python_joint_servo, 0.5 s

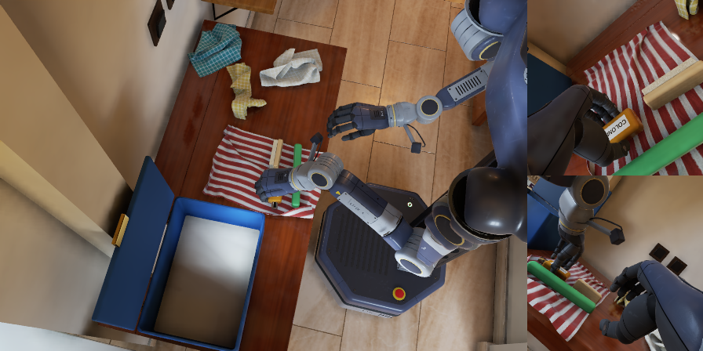R joints -31 -49 -9 121 72 21 -73, 310 -75 99, 61 19 -77, 73 23 64, 44, tips 15 18 124, 21 76 125, 4 76 125, -13 77 122, -28 79 109. L joints -42 2 18 101 -18 -71 29, 448 88 20, 0 0 -100, -100 -7 0, 33, tips 16 -23 124, 21 -71 125, 4 -70 125, -12 -68 122, -28 -67 109. Torso joints 620. Base. Camera 402 538 1233, 7 -37 -93, -97 -23 2
right.servo_j([-0.549, -0.858, -0.149, 2.105, 1.263, 0.373, -1.282])
right.gripper.move(0.044)
right.move_thumb(0.015, 0.018, 0.124)
right.move_index(0.021, 0.076, 0.125)
right.move_middle(0.004, 0.076, 0.125)
right.move_ring(-0.013, 0.077, 0.122)
right.move_little(-0.028, 0.079, 0.109)
left.servo_j([-0.730, 0.040, 0.313, 1.763, -0.315, -1.231, 0.502])
left.gripper.move(0.033)
left.move_thumb(0.016, -0.023, 0.124)
left.move_index(0.021, -0.071, 0.125)
left.move_middle(0.004, -0.070, 0.125)
left.move_ring(-0.012, -0.068, 0.122)
left.move_little(-0.028, -0.067, 0.109)
torso.move(0.620)
base.move(0.000, 0.000, 0.000)

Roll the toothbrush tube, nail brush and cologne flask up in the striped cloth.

right.move_thumb(0.015, 0.017, 0.124)
right.move_little(-0.027, 0.079, 0.109)
left.servo_j([-0.708, 0.140, 0.316, 1.761, -0.313, -1.306, 0.430])
left.gripper.move(0.018)
left.move_thumb(0.017, -0.045, 0.118)
left.move_index(0.021, -0.058, 0.122)
left.move_middle(0.004, -0.064, 0.123)
left.move_ring(-0.012, -0.065, 0.121)
